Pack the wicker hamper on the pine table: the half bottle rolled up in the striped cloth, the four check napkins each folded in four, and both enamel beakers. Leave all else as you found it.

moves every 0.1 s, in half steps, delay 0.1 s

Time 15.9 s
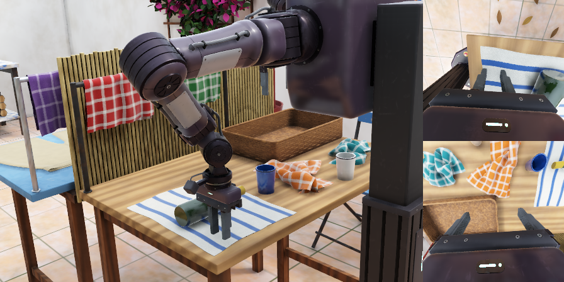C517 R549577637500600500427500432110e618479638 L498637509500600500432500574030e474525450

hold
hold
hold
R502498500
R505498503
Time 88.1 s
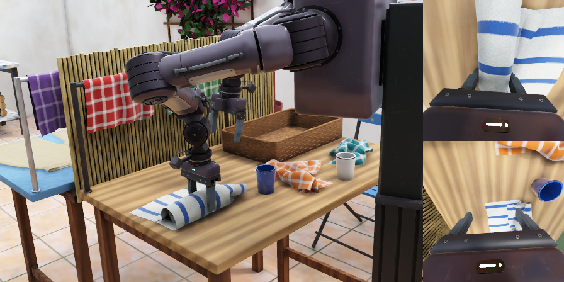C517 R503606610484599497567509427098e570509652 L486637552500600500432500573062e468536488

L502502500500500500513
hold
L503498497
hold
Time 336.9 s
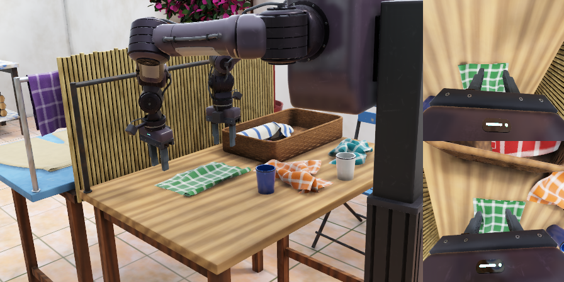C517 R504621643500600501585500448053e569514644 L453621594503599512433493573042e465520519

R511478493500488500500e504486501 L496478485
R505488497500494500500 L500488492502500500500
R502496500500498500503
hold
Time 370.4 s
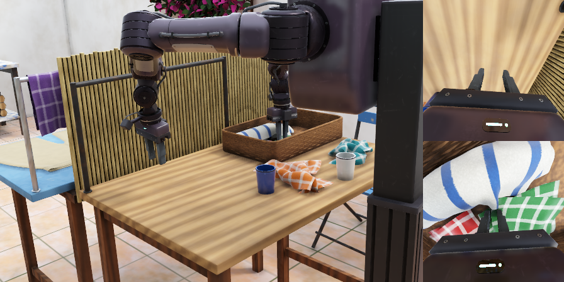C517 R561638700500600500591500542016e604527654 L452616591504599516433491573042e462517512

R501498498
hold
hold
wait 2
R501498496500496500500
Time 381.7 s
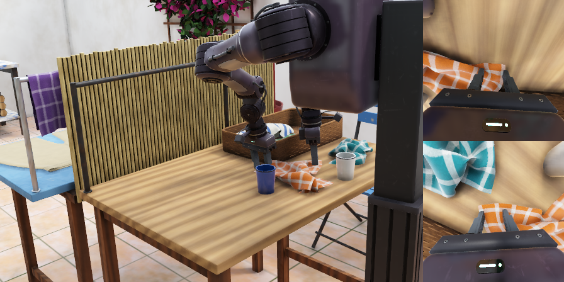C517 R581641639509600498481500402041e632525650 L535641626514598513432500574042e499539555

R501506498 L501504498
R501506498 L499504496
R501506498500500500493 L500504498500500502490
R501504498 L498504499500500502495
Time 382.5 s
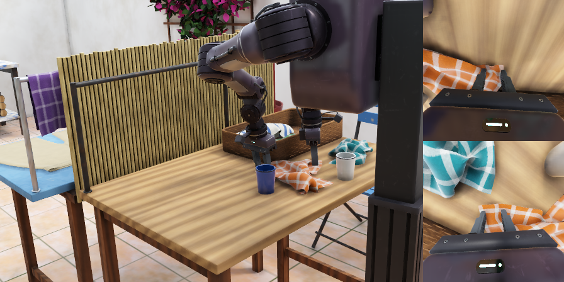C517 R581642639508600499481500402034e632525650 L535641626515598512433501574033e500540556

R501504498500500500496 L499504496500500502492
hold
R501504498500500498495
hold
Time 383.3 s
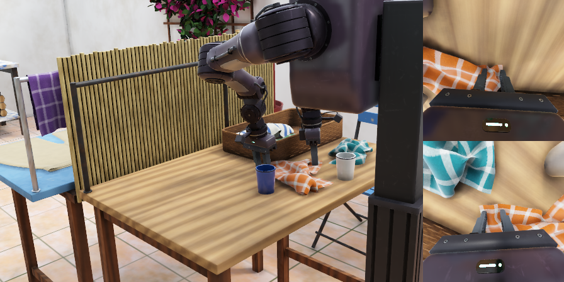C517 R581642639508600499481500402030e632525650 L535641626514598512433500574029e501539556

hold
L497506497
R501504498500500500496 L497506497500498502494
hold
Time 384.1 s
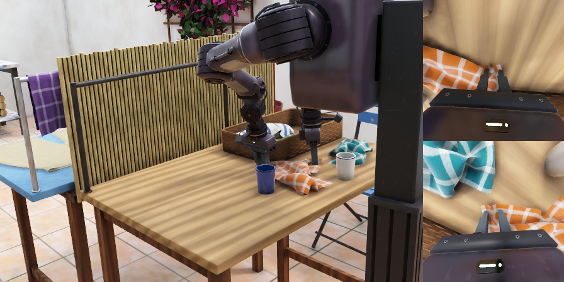C517 R581642639508600499481500402015e632525650 L535641626514598513432500573015e500540555

L499502496
hold
R501504498500500500496 L500504498502500501495
hold
R503502497
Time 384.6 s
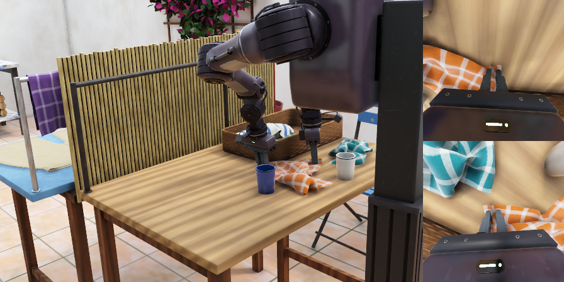C517 R581642639508600499481500402011e632525650 L535641626514598513432500574010e500540555

hold
R501504498500500500497 L497504497500500500497
hold
R501504498500500498503 L497504497500500502504
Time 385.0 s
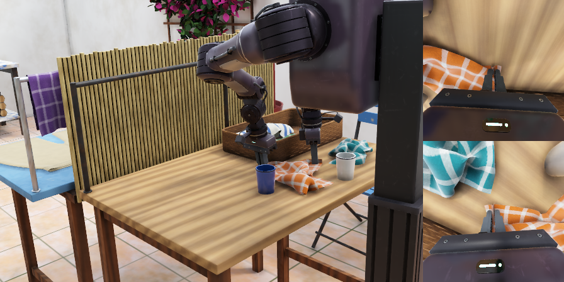C517 R581642639508600499481500402006e632525650 L535641626514598513432500574005e500540555

hold
R501504498500500500495 L497504497500500500495
hold
L499506496
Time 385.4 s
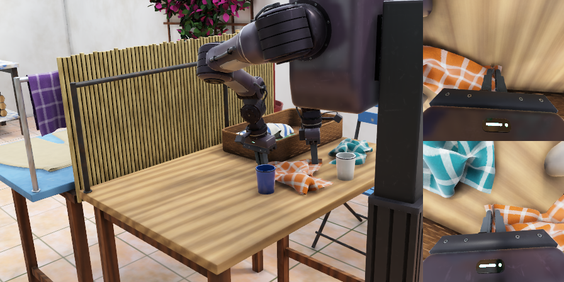C517 R581642639508600499481500402007e632525650 L535641626514598513433500574007e500540555

hold
L499504496
hold
hold
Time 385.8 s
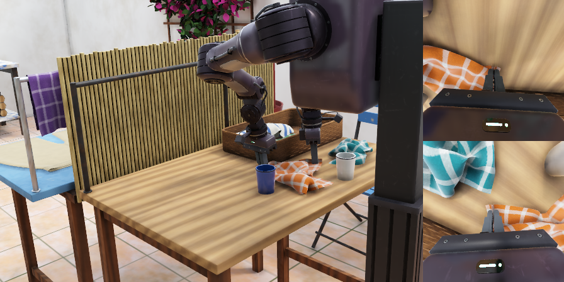C517 R581642639508600499481500402002e632525650 L535641626515598513433500574002e500540555

L497506497
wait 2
R498496499500496500500 L495496495500500502500
R494484501502492500500 L490486494501502504500
R488466503502488501500 L488470495503504503500
R482454503503484503500 L487456491503506503500
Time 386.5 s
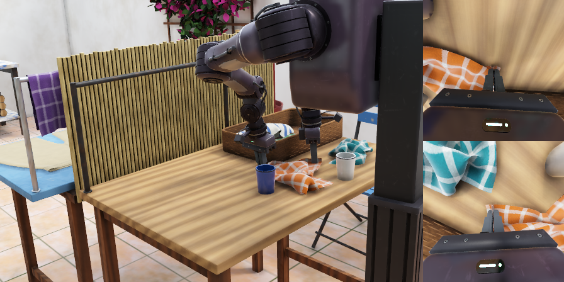C517 R580640640508600499484501401002e632525650 L534640626513598513433499574002e499539555

R482450501502484501500 L485450489503506503500
R482450503502484501500 L483450492503506503500
R481450505505482503500 L482450492501506506500
R481452505505482503500 L483452492501506506500
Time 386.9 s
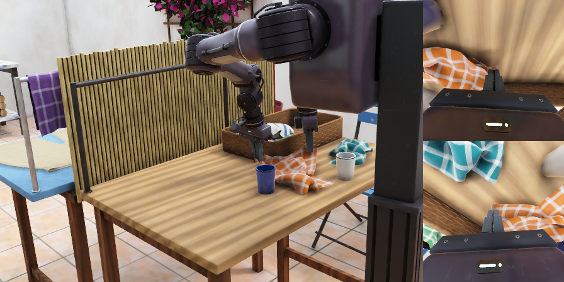C517 R576630641506600502496502400002e635522649 L531630625511598515436496577002e493532553

R480452503503484503500 L483452492503506505500
R480450501505484503500 L479450491503506505500
R481452499505486503500 L477452490503504505500
R481452497505488503500 L477452490503504505500
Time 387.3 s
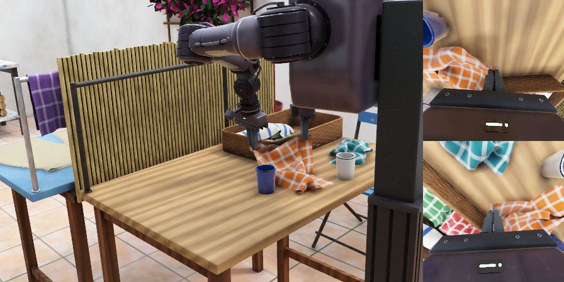C517 R571619642502600506509506401002e636520648 L526619624508598516440491580002e488526550

R480452495507488502500 L477454490503504505500e485464489
R480454495507488504500 L475454490503504505500
R480454495507488504500 L474452488504504507500
R480452493507488502500 L474452488504504507500
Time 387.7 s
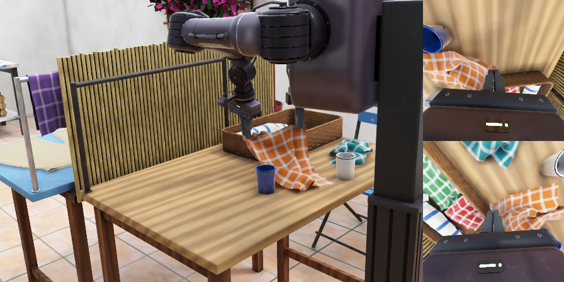C517 R567608642499599511518511402002e636518648 L521609622504598519443487581002e483518547

R480452493505488503500 L474454488503504505500
R480454495505490505500 L475454490503504505500
R480454493507490504500e488480503 L473452491504504507500
R478452493507490504500e483470504 L474452488504504507500
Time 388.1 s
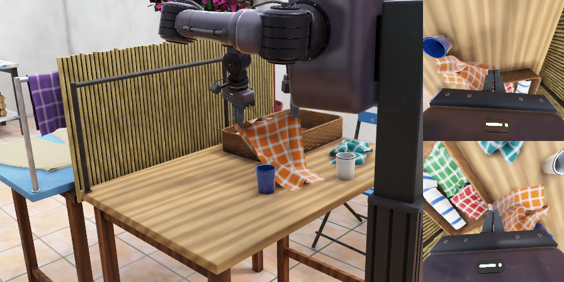C517 R562598641495599515526516405002e635516649 L515598620500598522446481582002e480512543

R477454491507490504500e485468504 L472454487504502507500
R476456488505490505500e482468503 L469458483504502507500
R473460484505490505500e474470503 L470460481501502506500
R469462485507492504500e472470505 L468460479501500506500e492464477
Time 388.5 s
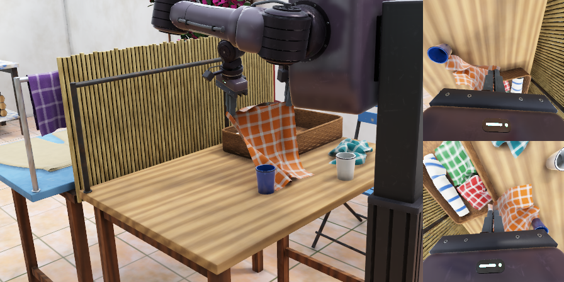C517 R557588640490598519533521408002e631509650 L509588618495597525450476583002e476505538

R466462482505492505500e470466504 L465462478504498507500e495454474
R466462480506492507500e469460500 L465462476504496507500e495460472
R465462478508492506500e467456498 L466464474501496506500
R465462478506492507500e469454493 L464464474501498506500
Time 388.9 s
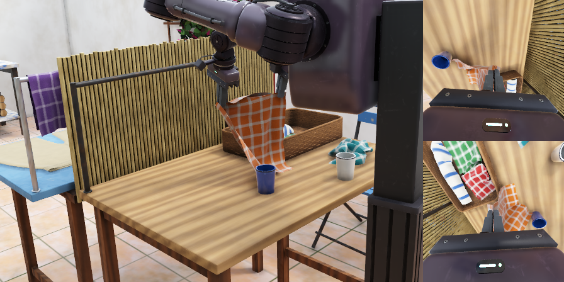C517 R549580636484596523538527411002e625501650 L501580614490596527450472582002e474497531

R466464480506494507500e469454491 L465464476504498507500e496472470
R466464480505494505500e468452488 L465464476502498508500e501460471
R464466482505492505500e469452485 L465466478501498506500e501468471
R463470485505492505500e471456485 L464468480501496506500
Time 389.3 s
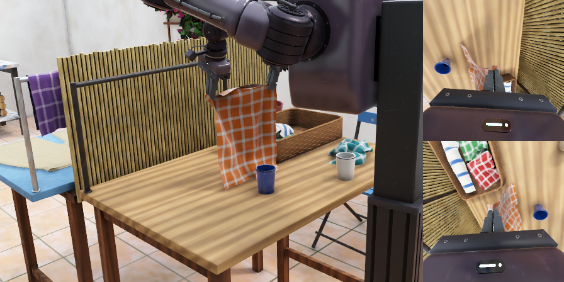C517 R541572632479594526541533415002e618491648 L493572609485595529450468581002e473490524

R461476492505494503500e466466488 L463476483501496504500
R458480498502494501500e465480492 L460482490500496502500
R454488508500492500500e466490496 L460490496500494502500
R454494514500492498500 L461494500499494502500
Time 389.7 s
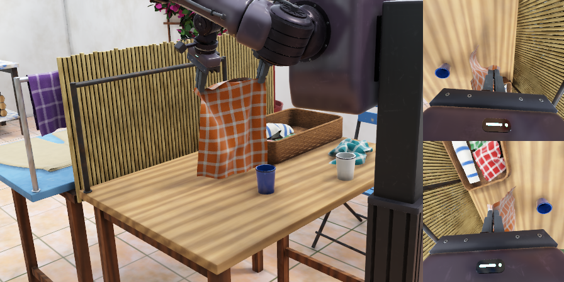C517 R532566631475593528544537418002e611483645 L485566606482594529449466579002e472487518

R455498516499492496500 L461496502498494500500
R453498518499492496500 L461498502498494499500
R453498518499492496500 L461500502498492499500
R453498516501492496500 L461500502498494500500
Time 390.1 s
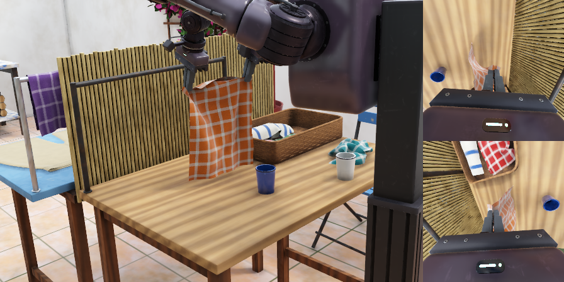C517 R522566635476594526550535421002e603482645 L476566607482595527445467577002e471487517

R453500516501492496500 L461498502498494500500
R453500518499494496500e454496489 L462498504498494500500
R454500520499494496500 L462498504498494500500
R453498518499492496500 L461498502500494498500
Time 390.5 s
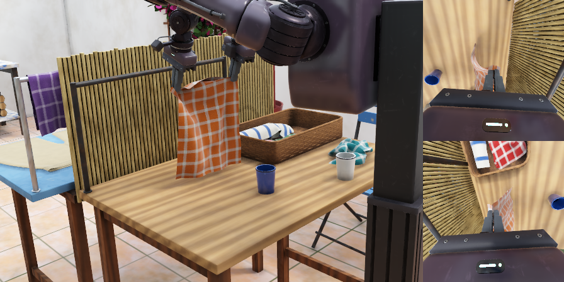C517 R511566639478595524556532424002e594481643 L467566608481595524441469575002e471488519

R453498518499492496500 L462498504500494498500
R453498518499492496500 L462498504498494500500
R456500520499492496500 L462498504498494500500
R457500519499494496500 L464498503498494499500
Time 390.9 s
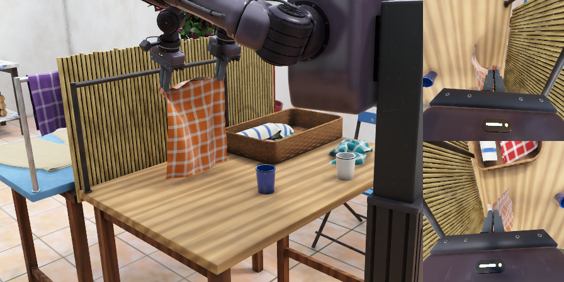C517 R500565644480596522561530427002e585481641 L458566610481596522438471573002e472489520

R466500513501496496500 L471498501498494500500
R479500507501496498500 L481498499500496500500
R493498504
R500498502
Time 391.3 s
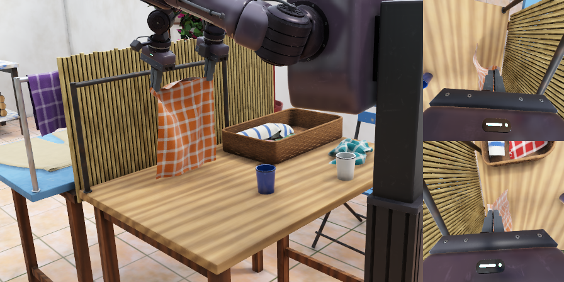C517 R492566647482596521565528429002e577482638 L451566611481596520435472571002e472490523

hold
hold
L500500498
hold
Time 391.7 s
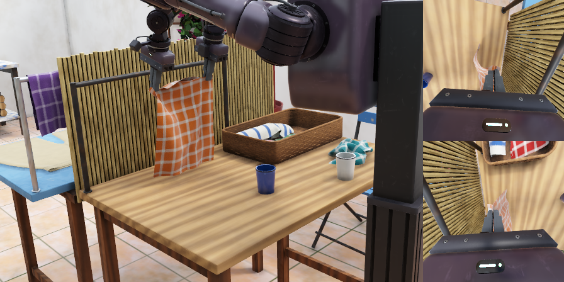C517 R491566647481596521565528430002e577482638 L452566611481596521435472570002e472490523

hold
hold
hold
hold
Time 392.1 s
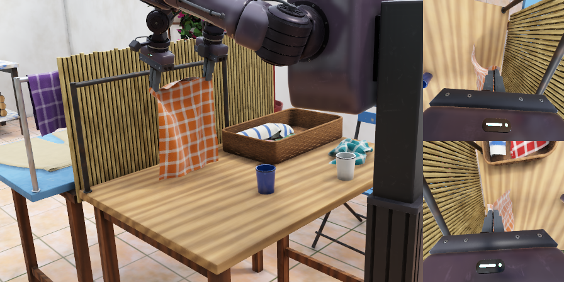C517 R491566647481596521565528430002e577482638 L451566611481596521435472570002e472490523

hold
hold
hold
hold
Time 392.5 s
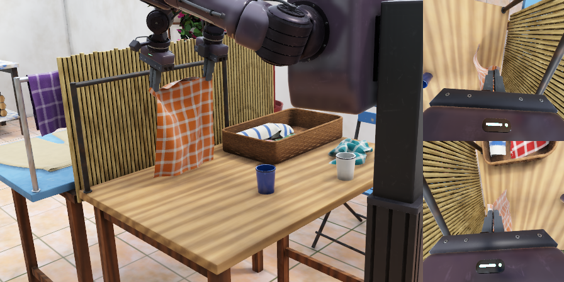C517 R491566647481596521565528430002e577482638 L451566611481596521435472570002e472490523

hold
hold
hold
R505506495 L503506495
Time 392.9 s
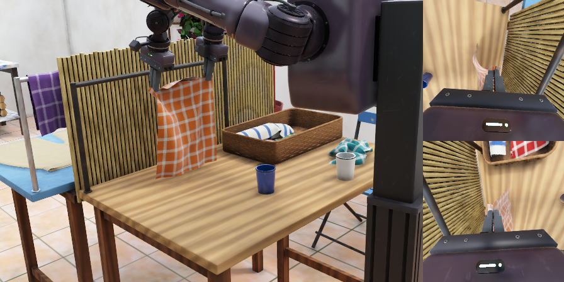C517 R491566647481596521565528430002e577482638 L451566611481596521435472570002e472490523

R506514492498500499500 L506514492498498500500
R509522487495500497500 L511522487496498499500e502506508
R512528482 L516528481495500497500e499508504
R517530479497500497500 L519530479497500497500e493512498
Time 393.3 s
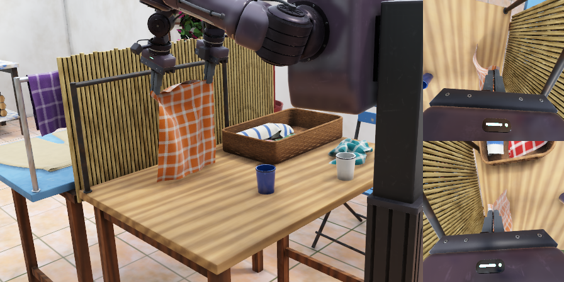C517 R492569646482597519566526429002e577483639 L452569609481596519434473570002e472491523

R521528476497500497500 L521530476497500497500
R522528474497500497500 L522528474497500497500
R523528476497500497500 L523528476497500497500
R523528476497500497500 L523528476497500497500
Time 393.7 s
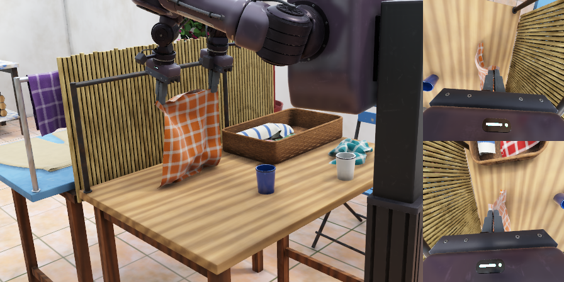C517 R496576641485597517566523428002e577486640 L457576605484597517434477571002e470493520

R523528476497500497500 L523528476497500497500
R523528478 L521526476498500499500
R523528476498500499500 L521528476496500499500
R523526476495500497500 L523528476495500497500
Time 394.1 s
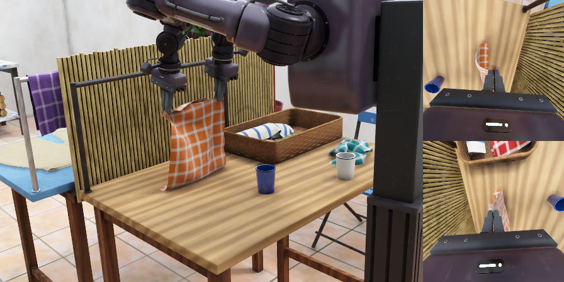C517 R501582636487598515566520428002e578489642 L461582600486598515433480572002e468496518

R523528478 L523528476497500497500
R523528476497500497500 L523528476
R523528476497500497500 L522528474497500497500
R523528476 L522528474
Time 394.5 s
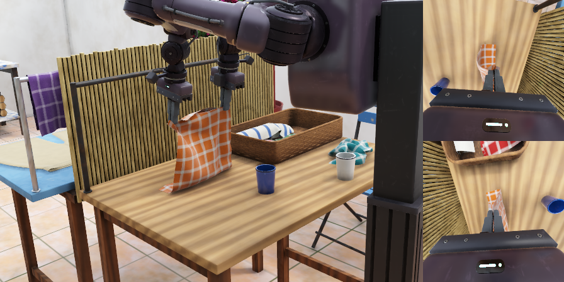C517 R505589631489599512567517427002e578492644 L466589595488598512433483572002e466499516

R523528478498500499500 L523528476498500499500
R523526478497500497500 L523528476497500497500e498508500
R523528476497500497500 L521528478497500497500
R523528476 L521526478498500499500
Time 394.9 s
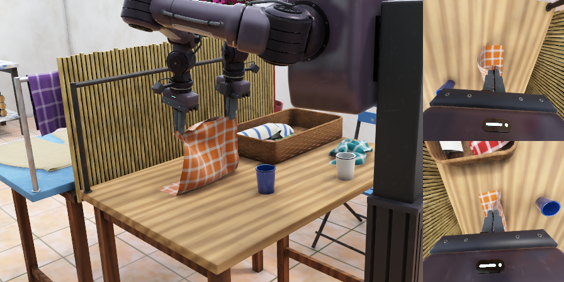C517 R510596626491599510567514427002e578495645 L471596590490599510433486573002e465501514

R523528478498500499500e494510500 L521528476498500499500
R523528478 L523528476498500499500
R521526476498498499500 L521528476498498499500
R523528476497500497500 L521528476498500499500
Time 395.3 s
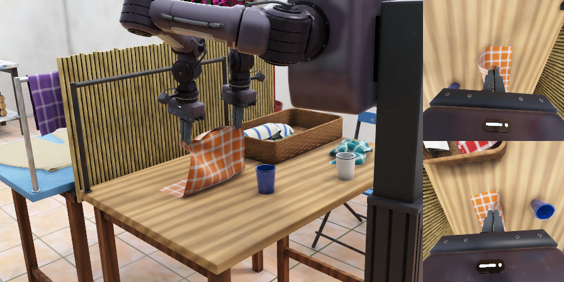C517 R514602621492599509567512427002e578497645 L475602585491599508433488573002e464504513

R523528478 L521528476498500499500
R521528478498500499500 L523528476
R523528476 L523528476498500499500
R523528478498500499500 L523528476497500497500
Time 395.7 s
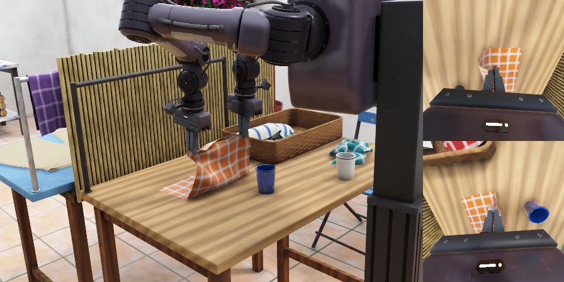C517 R519609616493600507567509427002e577501646 L480609580492599507432490573002e463508512

R521526478 L519528479
R514526484500500498500 L514526484498500499500
R510524491499498496500 L508524490498500499500
R497520505497500497500 L497520503498500499500
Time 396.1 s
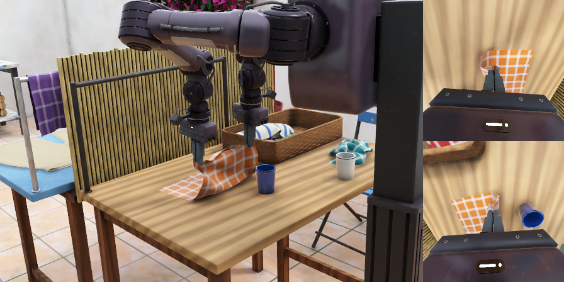C517 R523615612495600506567508427002e575505646 L484615576494600505432492573002e463511512

R486516516 L487518514498500499500e505508521
R481516521498500499500 L479514522498500499500e505504521
R477514524 L476512527e505508521
R476514527498500499500e496526501 L476514527500500498500e506510523
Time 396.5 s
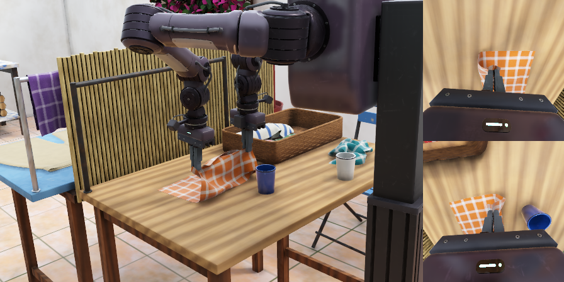C517 R520620615497600504568505427002e573508646 L481620578496600503432495573002e463513515

R477514524e494530500 L477516524498500499500
R477516524500500498500 L477516524498500499500
R477518524 L477518522
R479522522498500499500 L479522522500500498500
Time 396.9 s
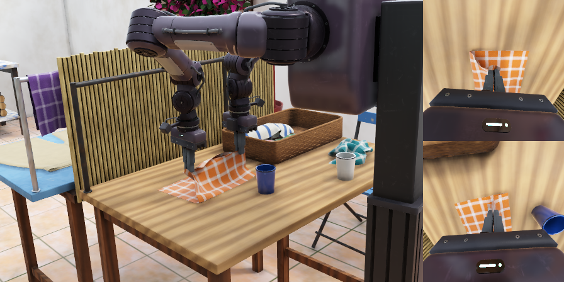C517 R515623621498600503568503427002e572512646 L475623585497600502432497573002e465516521

R479524522 L481524521
R479524522 L479522522498500500500
R481522523500500498500 L479522522498500500500
R481522523 L481522521500500498500
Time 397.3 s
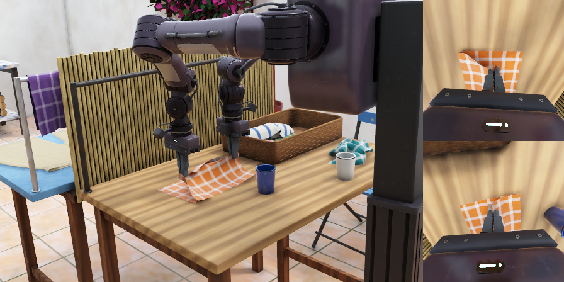C517 R510629626499600501568502427002e568516644 L470629590498600501432498573002e468520526

R482522519498500500500 L482522519500500498500
R485516514498500500500 L485516514
R490510511 L490510509
L497504503
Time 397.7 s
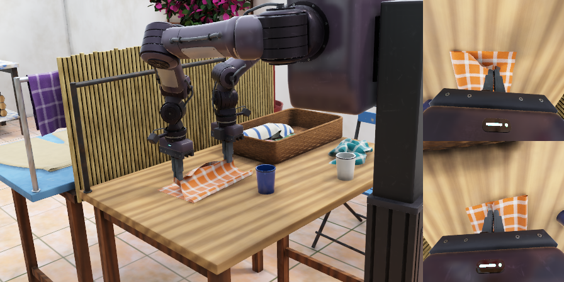C517 R505634631500600500568500427002e565520642 L466634595500600500432500573002e471524531

L500500500
hold
hold
hold
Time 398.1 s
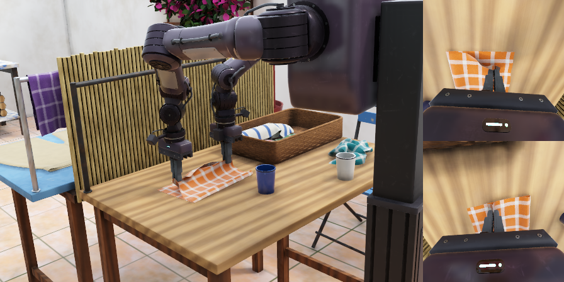C517 R505634632500600500568500427002e565520642 L465635596499600500432499573002e471525532

hold
R502500500
hold
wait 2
R500498500 L499498496498498500500
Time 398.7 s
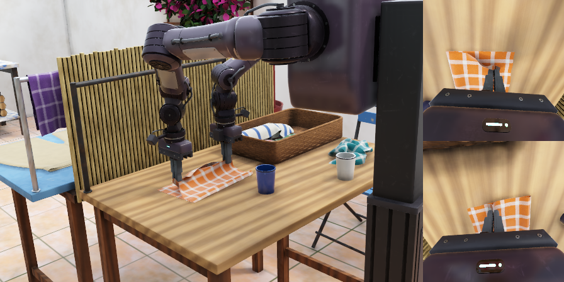C517 R505635632500600500568500426002e565521642 L465635596499600500432500573002e471525532

R495500503500498500500
R491500504500496500500 L498500499500496500500
R487500507500494500500 L494502500500494500500
R486500508502494500500 L493502498500494500500
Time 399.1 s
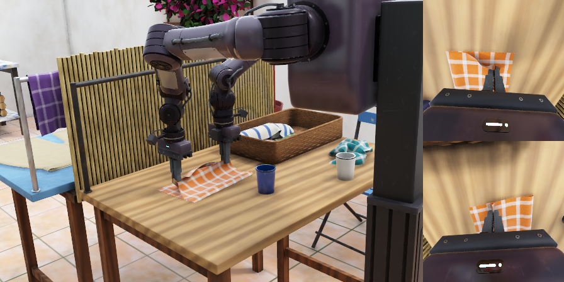C517 R503635633500600500569500428002e564521641 L464635596499600499430500571002e472525533

R486502508502494500500 L495502497500496500500
R487502505500494500500 L493500498500496500500
R487500507500494500500 L495500497500494500500
R489502507 L498502499
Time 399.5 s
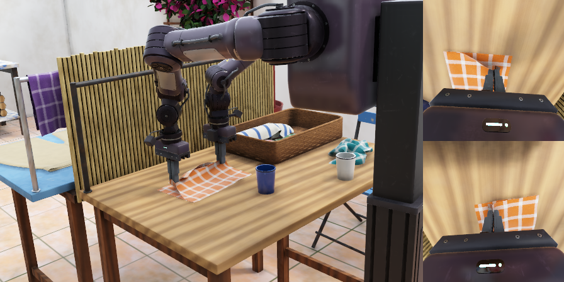C517 R499636635500600500573500431002e561522639 L463635596500600499427500569002e472526533

R491504504500496500500e489522490 L498506499500496500500
R496510501e492522492 L499510496
R501514498 L503514495
R503514495 L503516495
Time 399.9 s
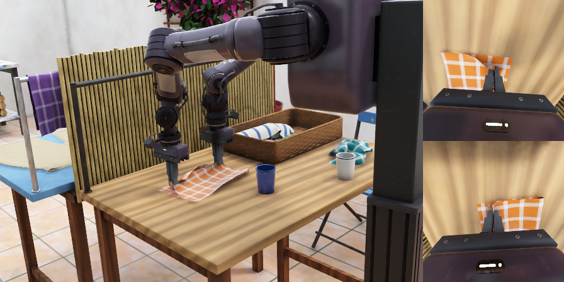C517 R498638636500600500574500433002e559524637 L462638596500600499426500567002e472527533

R505514495 L503514495
R505512497 L503510495
R503508497 L503508495
hold
